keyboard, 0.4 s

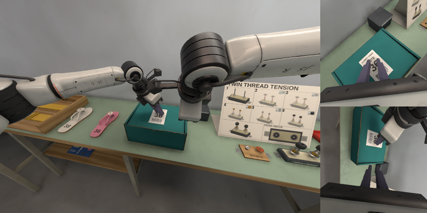R 94 239 325, 12 78 61, 16 -62 77, 15. L -4 335 440, 35 88 32, 66 0 -75, 24. Base. Head 4 34. Camera 470, 0 56 83, 100 0 0

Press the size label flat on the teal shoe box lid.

R> d1 z55 L> a2 r15 s6
